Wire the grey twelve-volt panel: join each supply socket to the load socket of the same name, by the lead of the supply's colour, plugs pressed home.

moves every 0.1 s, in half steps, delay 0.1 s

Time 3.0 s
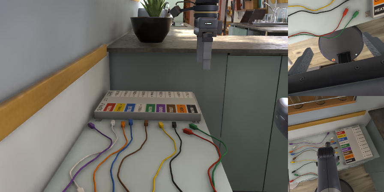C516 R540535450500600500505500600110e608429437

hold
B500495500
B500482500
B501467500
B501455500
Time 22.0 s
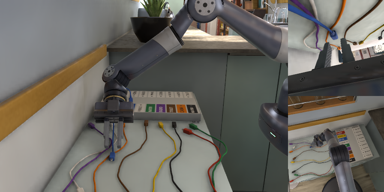C516 R477587422502564423600500502023e541494467

R501520492500500500500
R502514498
hold
hold
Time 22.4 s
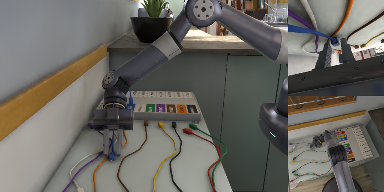C516 R477591420501564423600500502023e540497465

hold
R502498500500500500477
hold
hold
hold
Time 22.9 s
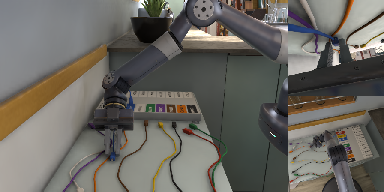C516 R477591420501564423600500502014e540497465

hold
hold
hold
hold
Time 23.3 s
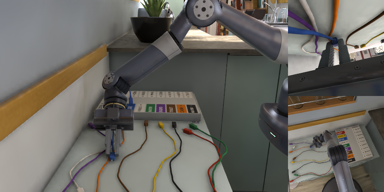C516 R477591420501564423600500502013e540497465

R500488502
R500472502
R501448506501498504500
R502430516502494512500
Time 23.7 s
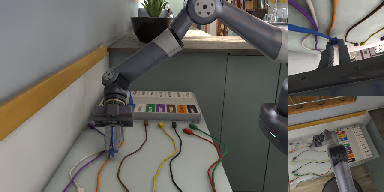C516 R477587421501564423600500502013e541495466

R498420546507486527500
R496424576509480539500
R494434596512476546500
R493442606516474550500
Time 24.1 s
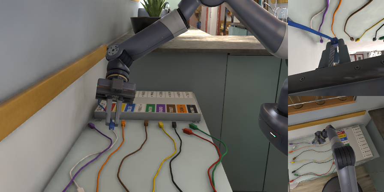C516 R476571433494568427596523514013e547483469

R494452608518472551500
R494456610520470549500
R496460614520470547500
R496462614522470547500
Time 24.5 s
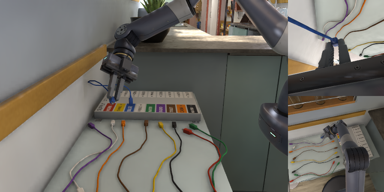C516 R474560457482573434576553538013e555474479

R498466615524470545500
R499470615527470544500
R503476617529468544500
R505478616529468542500
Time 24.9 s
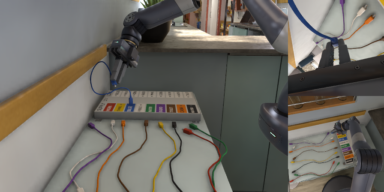C516 R474554482470577443543564563013e561471488

R507482616531468540500
R509488618533468539500
R511492618534468537500
R513494619536468537500
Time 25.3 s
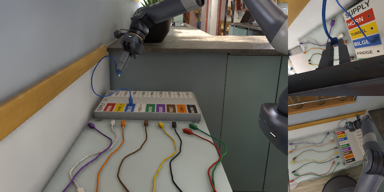C516 R475550508460578453507554584013e566470497

R515500619538468535500
R513504617538468533500
R514512615538468531500
R512524610539470529500
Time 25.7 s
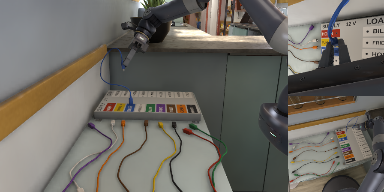C516 R478551535449578463474526593013e569473506

R507552588533474522500
R497578554524482515500
R482590516513492510500
R470586486
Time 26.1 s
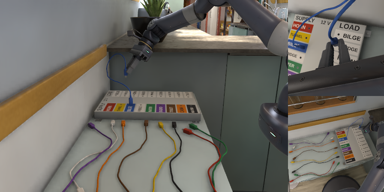C516 R478564551443577471456501590013e568482516

R461568473502500500500
R459544475
R468526482
R481514488
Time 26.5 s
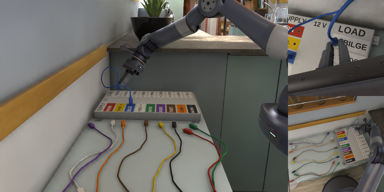C516 R469578546443577472456500590013e562492516

R493502495
hold
hold
hold
R502504500
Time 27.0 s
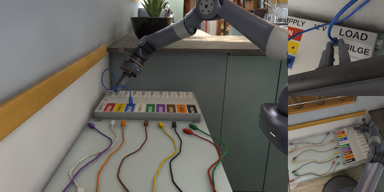C516 R467579545443577472456500590013e560494516

R502508500
R502510500
R502512498
R502516498
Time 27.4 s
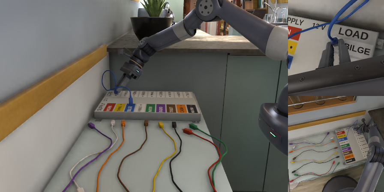C516 R467581546443577472456500590013e559495516

R504520499
hold
hold
hold
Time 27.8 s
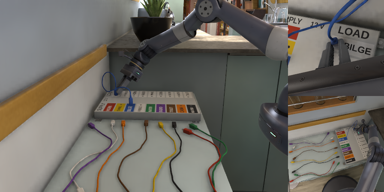C516 R467583546442576472456500590013e559496517

hold
R502508498
R502510498
R502512498
R502514498
R502516498
R502514498
R502510498
R502504498
R502500498
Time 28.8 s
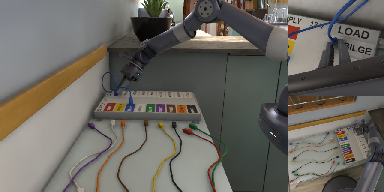C516 R467583546442576472456499590013e559496517

R500498498
hold
hold
hold
R502498500500500500510
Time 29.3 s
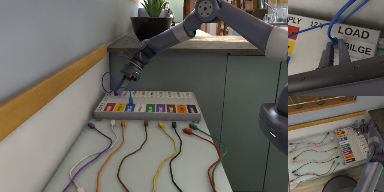C516 R467583546443577472456500590013e559496517

R502498500500500500505
hold
hold
R506494501
R514486504502500496500
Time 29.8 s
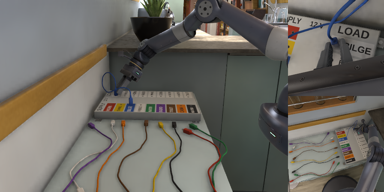C516 R467583546443577472456500590018e559496517

R527470511
R542450519
R551426525502498502500
R550402522505496505500
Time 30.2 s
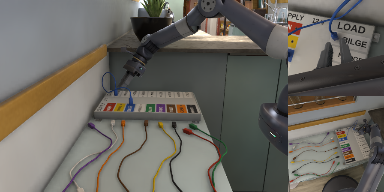C516 R473577548444578473456500590018e563490517

R538384517515490508505
R527374509527482509500
R530384488535478509500
R544398455541476509500
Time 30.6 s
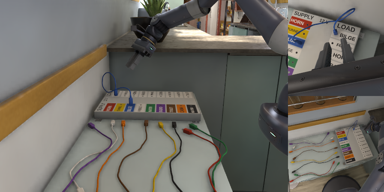C516 R481553552441578477450487585023e573475513

R558424427541476507500
R566448412540476505500
R571468402540474503500
R574480396542474503500
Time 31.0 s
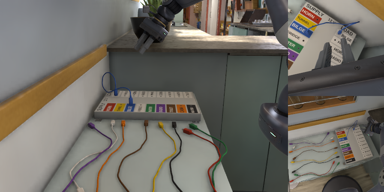C516 R493536539440579491438460567023e587455495

R572490396540476501500
R574496394541476497500
R572502396541474495500
R572506394541474495500
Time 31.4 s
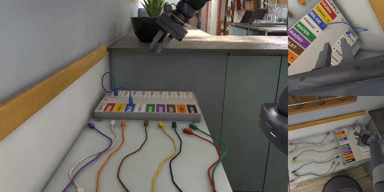C516 R509533516439579506428442538023e606443475

R565510403537478495500
R557512415533480494500
R550514424529482494500
R548518427527484491500
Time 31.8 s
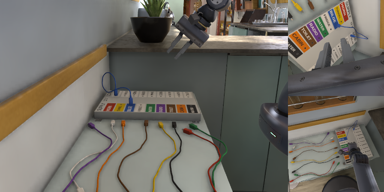C516 R523535495439578518422438507023e624441463

R546524427529484492500
R544530427529482492500
R544546423532482490500
R543568419538480487500
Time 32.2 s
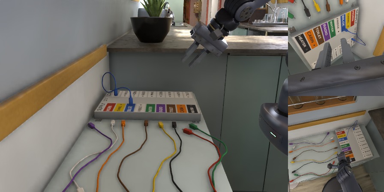C516 R534540478441576527419443483023e633441464

R531588427540478487500
R519602442538478485500
R508610457539478481500
R502608468539480481500
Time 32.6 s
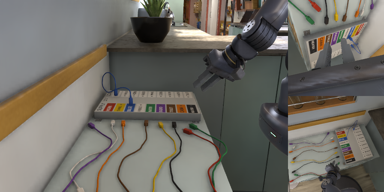C516 R541559463444572540419461456023e610442457

R501594476539480481500
R500572482535482478500
R502550488529486481500
R501528494518490488500
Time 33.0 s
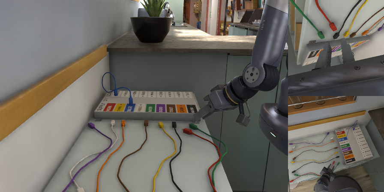C516 R541579457447567553423490437023e583456434

R502514498509494493500
hold
hold
R500498502
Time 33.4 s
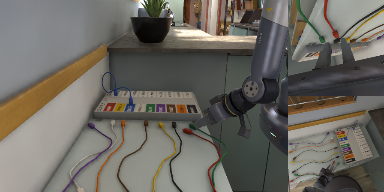C516 R542583456449565556426500433023e578461428

hold
hold
R500500502
hold
R500500502
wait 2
R493500509
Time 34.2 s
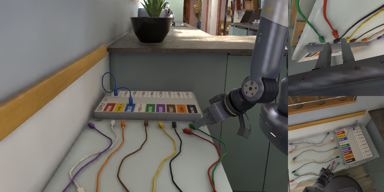C516 R541583456449565556426500433023e578461429

R486504518
R476510529
R469516538500498500500
R472526533
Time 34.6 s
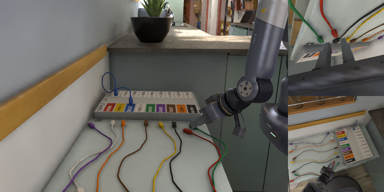C516 R538584459449565556426500433023e575462431

R481530522
R493526511
R499516504
R502508500
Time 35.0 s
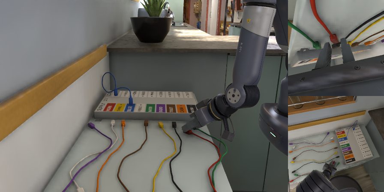C516 R534590464448565556427500432023e567468434

hold
hold
R500498502500500500477
hold
